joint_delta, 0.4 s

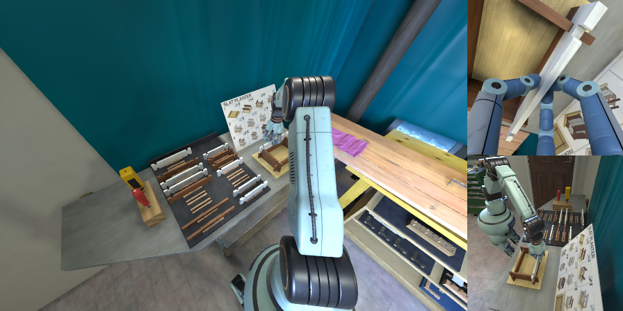R joints 41 43 76 4 54 -42, 445 -401 93, 0 -3 -100, 100 -2 0, 3, tips 0 -14 144, 6 5 143, -4 5 143. Torso joints 290. Base. Head -36 47. Camera 36 163 691, 55 -40 -73, -59 -81 0

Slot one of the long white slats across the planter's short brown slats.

R500501501500497500506t500497500i503501500m497501500 B500500500
